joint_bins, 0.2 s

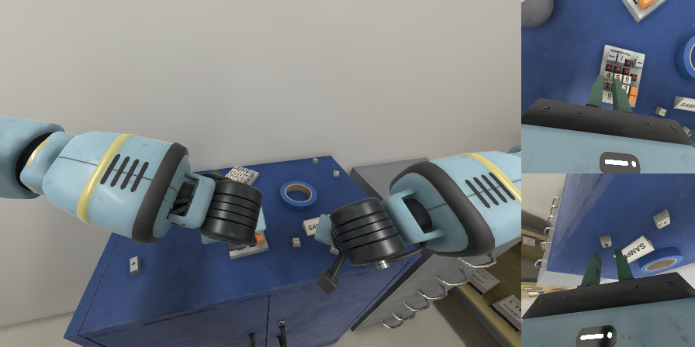R joints 133 42 -115 138 -117 90 -52, 427 -215 41, 45 -26 -85, 50 86 1, 25. L joints 135 13 -110 116 71 -80 115, 470 25 60, 51 7 -86, 15 -99 0, 17. Torso joints 416. Base. Camera 194 -9 436, 78 -8 -62, -11 -99 0

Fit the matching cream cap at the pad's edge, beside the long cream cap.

126 128 127 127 125 127 129 59 125 125 126 126 126 127 131 33 128 128 128 128
